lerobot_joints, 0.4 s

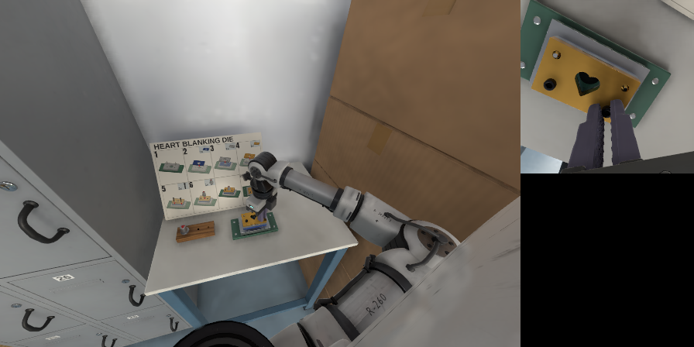R joints 94 93 -86 121 -85 92 2, 586 -226 69, 1 0 -100, 43 -90 0, 9. Torso joints 623. Base. Camera 246 -40 577, 69 -36 -63, -47 -89 0
{"j1.pos": 94.1, "j2.pos": 93.0, "j3.pos": -85.5, "j4.pos": 121.4, "j5.pos": -85.4, "j6.pos": 91.8, "j7.pos": 2.0, "grip.pos": 8, "t1.pos": 623.4, "forward.pos": 0.0, "left.pos": 0.0, "turn_left.pos": 0.0}

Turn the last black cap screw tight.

{"j1.pos": 94.2, "j2.pos": 95.6, "j3.pos": -86.2, "j4.pos": 121.2, "j5.pos": -83.8, "j6.pos": 89.7, "j7.pos": 54.6, "grip.pos": 0, "t1.pos": 619.2, "forward.pos": 0.0, "left.pos": 0.0, "turn_left.pos": 0.0}
